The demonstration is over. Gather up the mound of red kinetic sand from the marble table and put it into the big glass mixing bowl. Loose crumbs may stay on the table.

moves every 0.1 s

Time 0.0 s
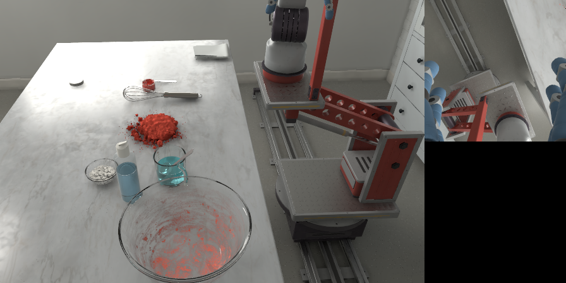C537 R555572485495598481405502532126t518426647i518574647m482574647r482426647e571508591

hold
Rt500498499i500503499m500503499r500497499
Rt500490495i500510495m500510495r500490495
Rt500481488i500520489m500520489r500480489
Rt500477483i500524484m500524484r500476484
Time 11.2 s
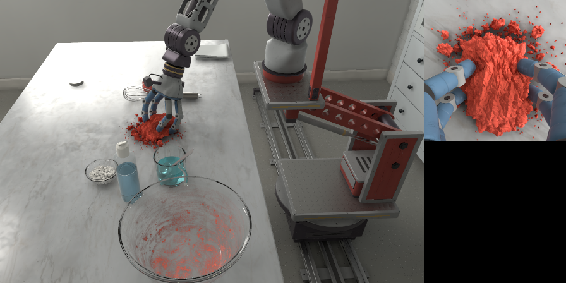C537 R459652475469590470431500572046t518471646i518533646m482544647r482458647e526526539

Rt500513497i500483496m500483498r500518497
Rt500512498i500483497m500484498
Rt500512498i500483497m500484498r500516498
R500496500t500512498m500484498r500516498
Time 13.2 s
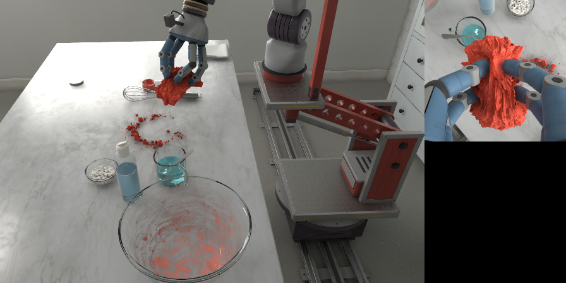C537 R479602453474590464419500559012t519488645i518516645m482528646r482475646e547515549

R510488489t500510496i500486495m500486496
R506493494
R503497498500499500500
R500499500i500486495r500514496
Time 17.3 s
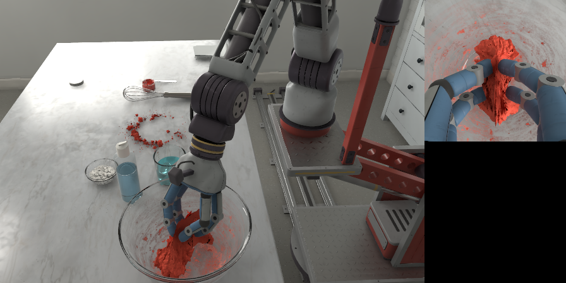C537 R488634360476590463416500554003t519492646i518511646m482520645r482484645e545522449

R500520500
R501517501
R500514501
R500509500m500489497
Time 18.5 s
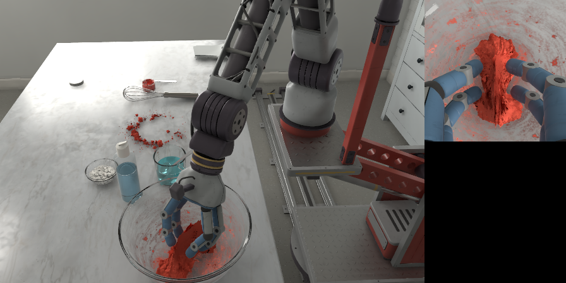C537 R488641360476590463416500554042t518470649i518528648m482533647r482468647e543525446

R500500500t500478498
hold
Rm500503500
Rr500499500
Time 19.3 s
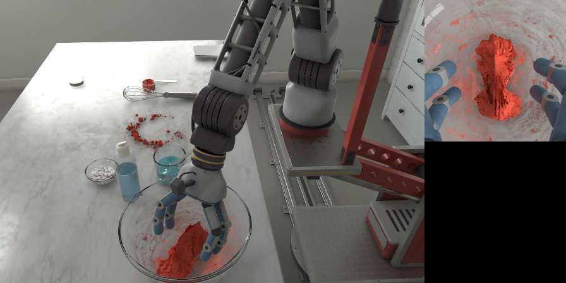C537 R488638361476589463416500554089t518447647i518553647m482552647r482447646e544524447

R504477506
R505472508
R506467509
R507462512
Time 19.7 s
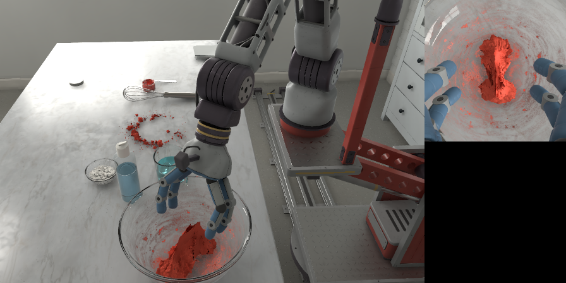C537 R490626364476589462416500554089t518447647i518553647m482552647r482447646e548519454

R508460513
R509461514
R509464513
R508469512
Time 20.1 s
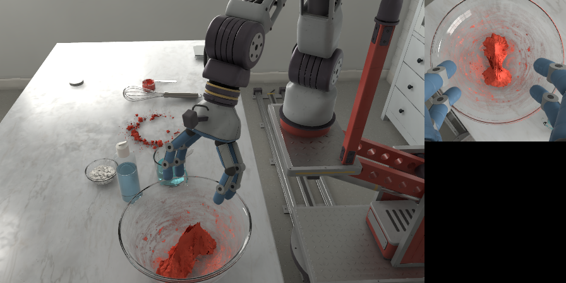C537 R494610370476589462416500554089t518447647i518553647m482552647r482447646e555514465

R506475510
R504482507
R503487505
R502493503
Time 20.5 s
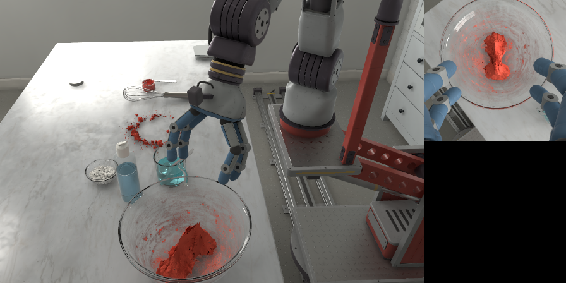C537 R496602373476589462416500554089t518447647i518553647m482552647r482447646e559511470

R501497501
hold
hold
hold
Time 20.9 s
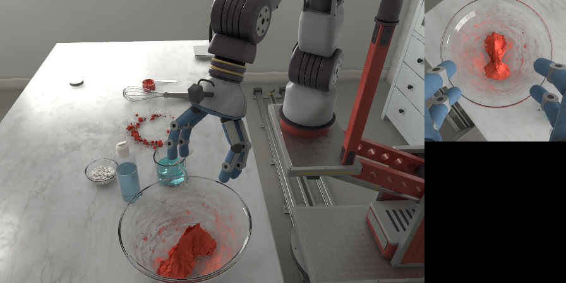C537 R496602373476590463416500554089t518447647i518553647m482552647r482447646e559511471

hold
hold
hold
hold
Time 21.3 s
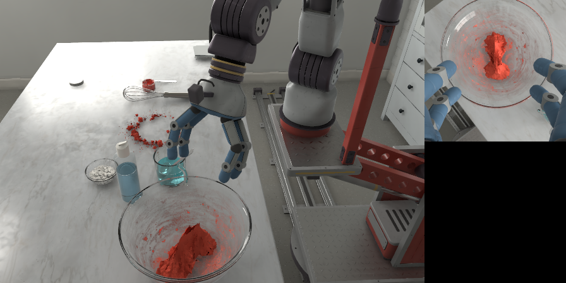C537 R496602373476590463416500554089t518447647i518553647m482552647r482447646e559511471

hold
hold
hold
hold
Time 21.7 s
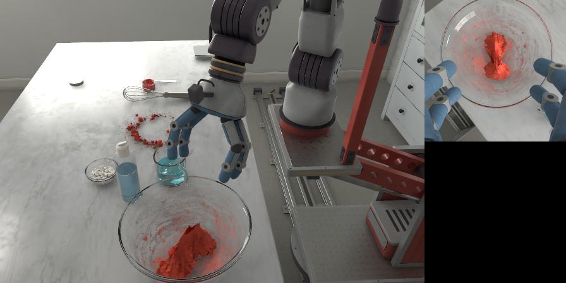C537 R496602373476590463416500554089t518447647i518553647m482552647r482447646e559511471

done
